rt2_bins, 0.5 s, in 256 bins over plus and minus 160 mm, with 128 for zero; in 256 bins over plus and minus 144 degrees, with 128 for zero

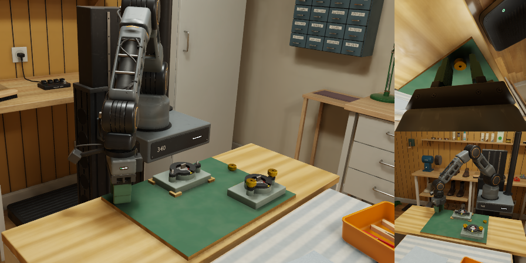R 382 -360 29, -1 0 -100, -88 47 1, 37. Base. Camera 1051 -854 482, -63 70 -33, 73 68 6

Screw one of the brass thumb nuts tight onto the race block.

0 128 128 129 128 128 128 201 128 128 128
